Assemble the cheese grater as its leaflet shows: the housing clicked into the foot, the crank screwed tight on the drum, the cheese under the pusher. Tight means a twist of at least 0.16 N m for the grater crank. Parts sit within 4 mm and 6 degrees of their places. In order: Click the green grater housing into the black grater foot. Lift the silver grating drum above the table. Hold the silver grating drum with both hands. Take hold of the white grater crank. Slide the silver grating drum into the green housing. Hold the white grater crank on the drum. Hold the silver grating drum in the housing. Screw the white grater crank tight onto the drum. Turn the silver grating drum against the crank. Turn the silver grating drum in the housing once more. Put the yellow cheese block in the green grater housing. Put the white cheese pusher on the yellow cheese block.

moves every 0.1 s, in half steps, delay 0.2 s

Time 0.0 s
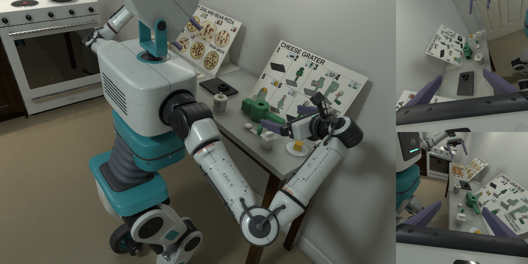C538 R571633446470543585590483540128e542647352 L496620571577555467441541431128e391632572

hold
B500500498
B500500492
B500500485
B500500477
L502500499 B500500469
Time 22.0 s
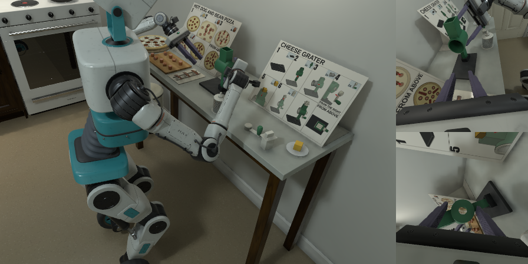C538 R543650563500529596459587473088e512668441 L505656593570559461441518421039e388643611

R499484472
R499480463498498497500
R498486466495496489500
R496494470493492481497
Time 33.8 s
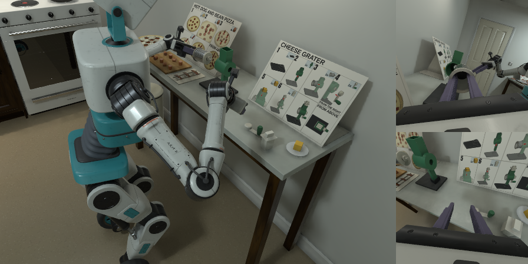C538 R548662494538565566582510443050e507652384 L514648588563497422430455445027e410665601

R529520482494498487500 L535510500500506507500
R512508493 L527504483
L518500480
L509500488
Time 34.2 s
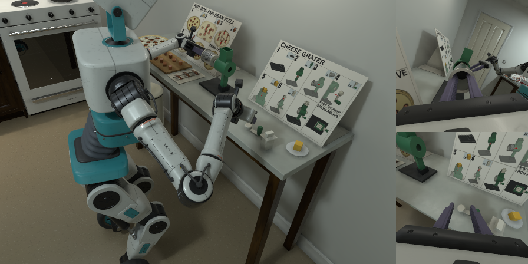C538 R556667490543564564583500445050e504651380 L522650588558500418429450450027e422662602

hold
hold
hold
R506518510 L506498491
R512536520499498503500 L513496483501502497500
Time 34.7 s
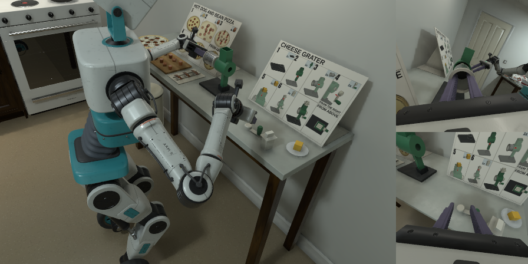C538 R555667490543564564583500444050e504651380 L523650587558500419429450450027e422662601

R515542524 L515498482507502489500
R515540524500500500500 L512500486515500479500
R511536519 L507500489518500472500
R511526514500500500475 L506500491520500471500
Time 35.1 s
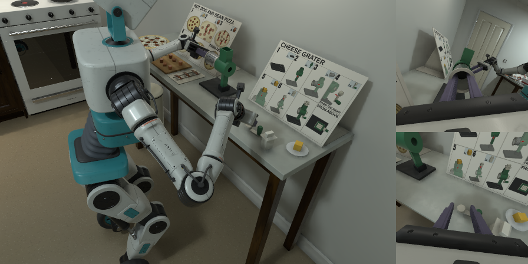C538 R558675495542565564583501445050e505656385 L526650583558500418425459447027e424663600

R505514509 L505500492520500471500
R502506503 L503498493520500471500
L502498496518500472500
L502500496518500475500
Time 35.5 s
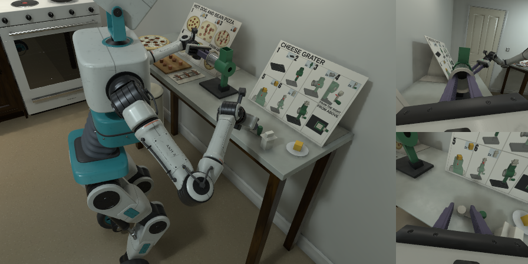C538 R560679497542565564584501445033e505658387 L527650582557500418420482444027e425665598

L502500496511500484500
R500500500500500500492
L500500500
hold
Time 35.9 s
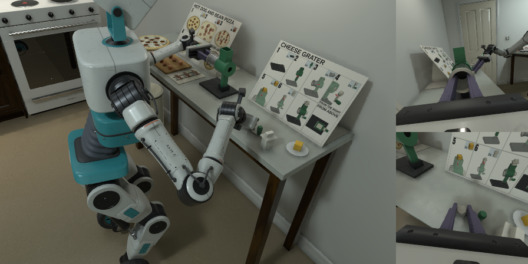C538 R560679497542565564584501445031e504658387 L527650581557500418418500443028e426666597

R500498500 L500500500498500501500
R500482500 L506500491491500512500
R499466503 L515500482482500525500
R498464513506502506500 L518498472478500530500
R495470526514504515500 L521498469478500530500
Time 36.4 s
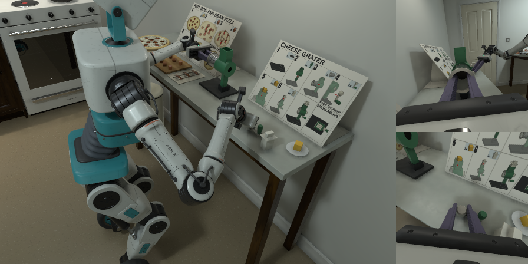C538 R560675497542564564583501445031e506657388 L529650578557500418419485443028e426666597

R493472539520506521500 L521500469478500530500
R493468546523506523500 L520500471478500530500
R494468548526506524500 L517500478478500530500
R491468547526506524500 L513500483481500530500
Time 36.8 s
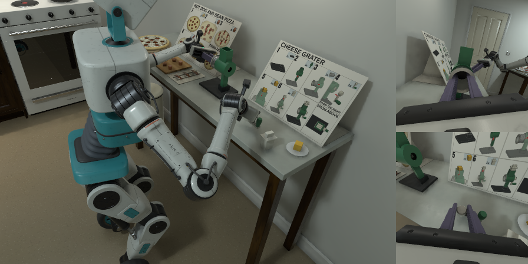C538 R559669505535561571580520443031e509660394 L533650572557500418424461447027e428666596

R491470547525506525500 L509500488481500530500
R493470546525506525500 L506500491478500530500
R493472546527506526500 L505500492478500530500
R494474544527506526500 L503500493480500529500
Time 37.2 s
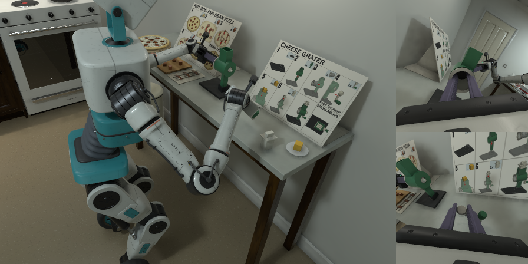C538 R557662515528553580571545446031e510664402 L535650569557500418436437456027e429666596

R493478539525506525500 L502500496486500520500
R492480537525506525500 L502500499493500511500
R492484533525506525500
R493488527526508524500
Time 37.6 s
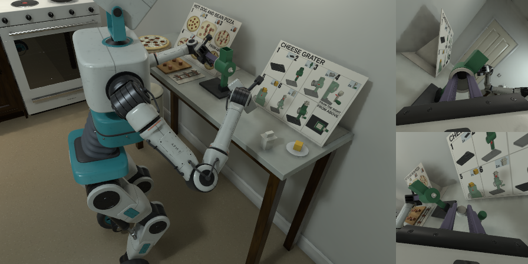C538 R555657524522541588558568454031e509668408 L536650569557500418447424463027e429665597

R493492527526508524500
R493494530525508525500
R493492535525506525500
R492490540525506525500
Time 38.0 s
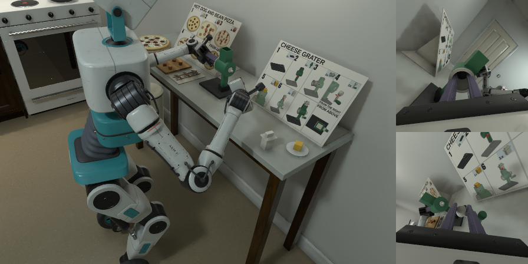C538 R553655532521526594539586467031e504674413 L536650569557500418447423463027e429665597

R492490545526508527500
R491490547526508527500
R492488549525508525500
R492488549523506523500
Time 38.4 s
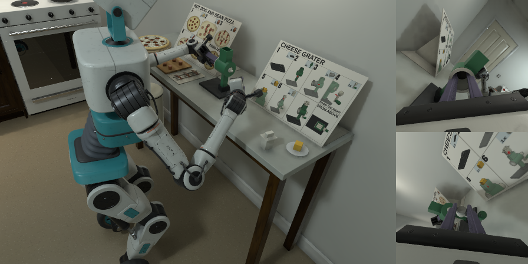C538 R552653542522512597519597484031e498680423 L536650569557500418447423463027e429665597

R494490544520506521500
R494492536516506518500
R495494526513504513500
R497494518511502510500
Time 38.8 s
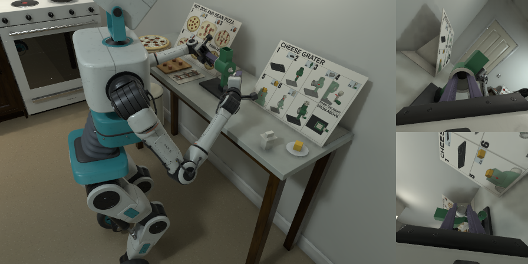C538 R551651550525503597505600496031e492684433 L536650569557500418447423463027e429665597

R499496510506502506500
hold
hold
R494500506500498500500
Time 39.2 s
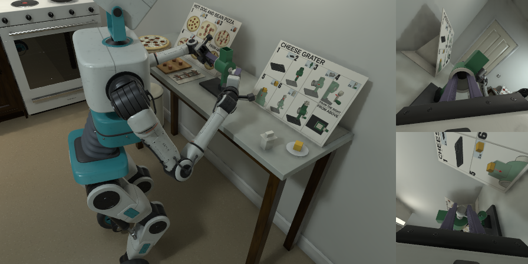C538 R550650553526499597500600501031e490685436 L536650569557500418447423463027e429665597

R488500512500496500500
R489500513
R494500509500498500500
R494498509
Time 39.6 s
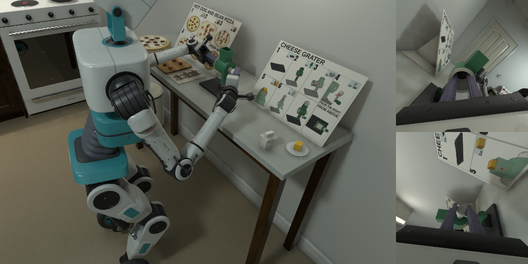C538 R548650554524499597500600501031e490685437 L536650569557500418447423463027e429665597

R494498509
hold
hold
L501500497503500493512
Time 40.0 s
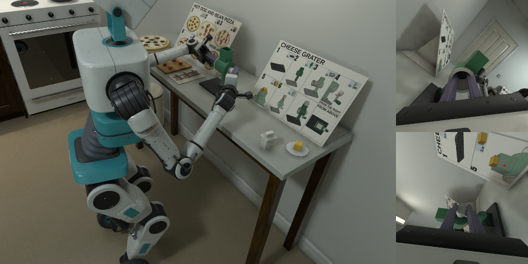C538 R548650556524499597500600501031e490685438 L536650569557500418447423463027e429665597

R498500501 L501500497511500484500
L501498497533500454500
L502500499552500424500
L502500499561500409500
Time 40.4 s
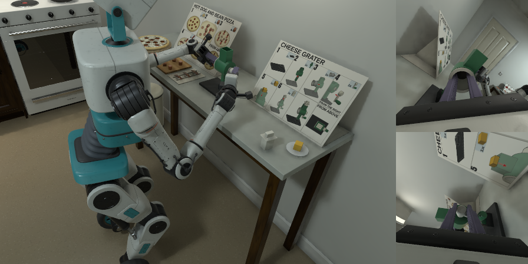C538 R548650556524499597500600501031e490685438 L536650569557500418431446452027e429666596

L500498500563500408500
L502498499563500408500
L501500497563500408500
L499500498563500410500
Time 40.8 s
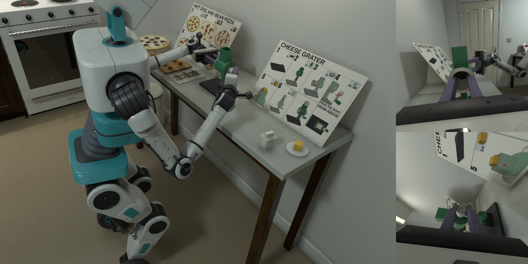C538 R548650556524499597500600501031e490685438 L536650569557500418419516443028e432669592

L499500498563500410500
L502500499561500409500
L502500499563502408500
L502500499564502409500
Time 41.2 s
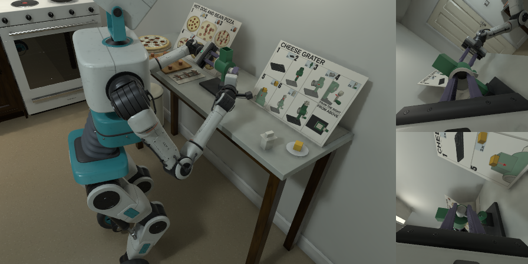C538 R547650556524499597500600501031e490685438 L536650569557500418455584468027e434671589

L499500498563500410500
L499500498563500410500e505504492
L502500499564500409500
L502500499564500409500
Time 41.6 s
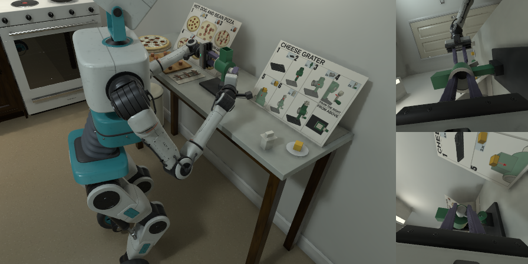C538 R547650556524499597500600501031e490685438 L536650569557500418520597514027e436672586

L500500500559500417490
L500500500533500454500
L502500499502500499500
L502500499470500544500
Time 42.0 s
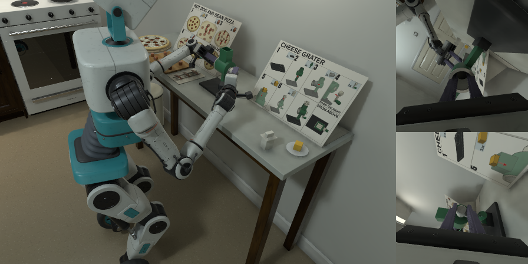C538 R547650556524499597500600501031e490685438 L536650569557500418565561546027e438672584

L500500500447500574500
L500500500438500587500
L500500500436500591500
L500500500437500592500
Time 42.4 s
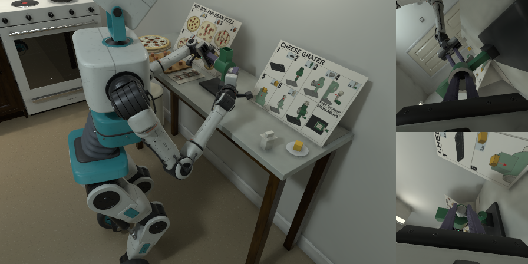C538 R547650556524499597500600501031e490685438 L536650568557500418528594520017e437672586

L498500501436500591500
L500500500436500591500
L500500500436500591500e487490517
L500500500437500590500
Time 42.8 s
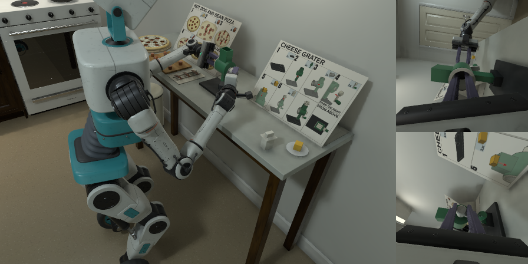C538 R547650556524499597500600501031e490685438 L536650569557500418461588473017e435671588

L500500500437500590500
L500498500436500591500
L500498500436500591500
L500500500436500591500
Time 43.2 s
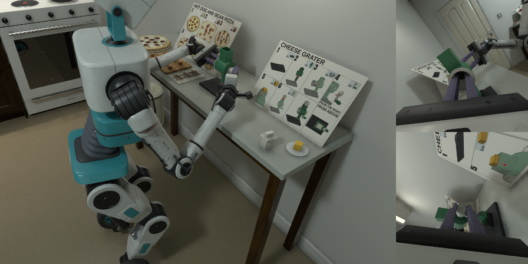C538 R547650556524499597500600501031e490685438 L536650569557500418421525444017e432669592

L500500500439500591500
L500500500437500590500
L500500500441500583522
L500502500468500548500
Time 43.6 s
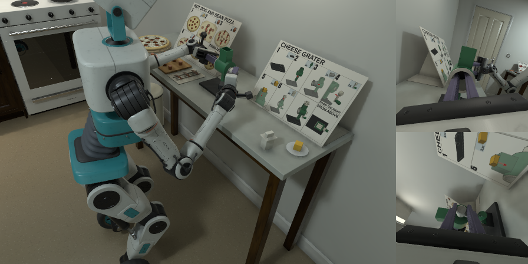C538 R547650556524499597500600501031e490685438 L536650568557500418436437456017e430666595

L501500502499500503500
L500500500530500456500
L500500500552500424500
L500500500563500410500
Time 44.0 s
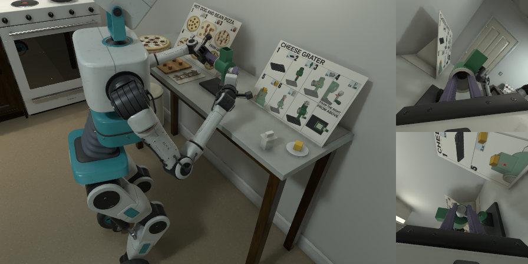C538 R547650556524499597500600501031e490685438 L536650569557500418436438455028e430666595

L500500500563500410500
L500500500561500409500
L500500500563500408500
L500500500563500408500
